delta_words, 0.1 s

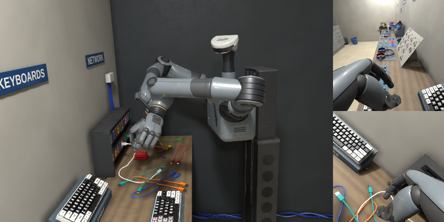R -150 498 1303, 7 100 -2, -100 7 1, 9, tips 25 28 124, 25 64 124, 6 44 75, -13 40 67. L -123 383 994, -53 84 -12, -21 0 98, 9, tips 25 -28 124, 25 -64 125, 6 -43 75, -13 -40 67. Base. Camera 674, -1 25 97, 100 5 0

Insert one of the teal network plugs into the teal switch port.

R left 15 down 33 near 37 tipnear 12 cw 6 tipleft 2 open 1t500500500i501500500m500500500r500500500 L right 0 close 1t500500500i500499499m500500500r500500500
